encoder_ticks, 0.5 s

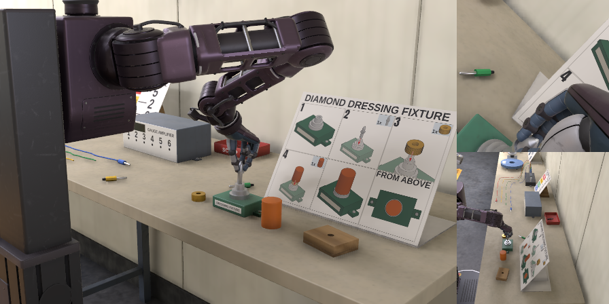R joints 100 31 -128 133 -145 75 -61, 416 -68 958, 0 0 -100, 100 -1 0, 5, tips 13 30 105, 21 47 105, 5 48 106, -8 36 49, -18 34 44. Torso joints 731. Base. Camera -503 -943 1322, 69 68 -25, 71 -71 0
3184,2401,592,3564,401,2901,1354,5,13,30,105,21,47,105,5,48,106,-8,36,49,-18,34,44,731,0,0,2048

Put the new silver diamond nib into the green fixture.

3176,2400,588,3559,392,2900,1356,0,14,37,103,19,42,103,5,45,104,-8,36,48,-18,35,44,731,0,0,2048
